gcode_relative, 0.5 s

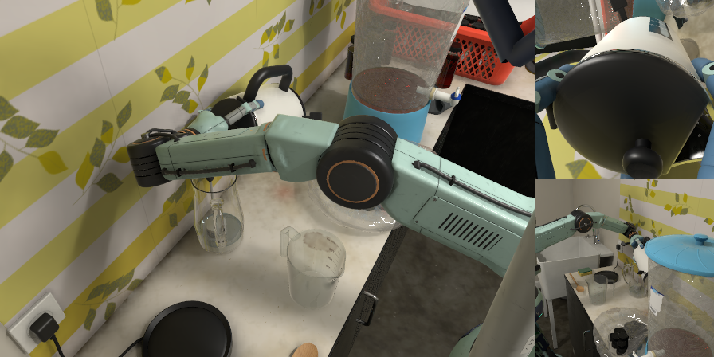R 525 393 309, 63 -73 -28, 27 54 -80, 117, tips 0 -59 148, 64 38 144, -53 39 147. Camera -222 526 891, 69 -17 -70, -25 -97 0

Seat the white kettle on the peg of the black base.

G91 G1 X-11.2 Y11.4 Z12.7 A-9.3 B-9.1 C0.7 S101.9
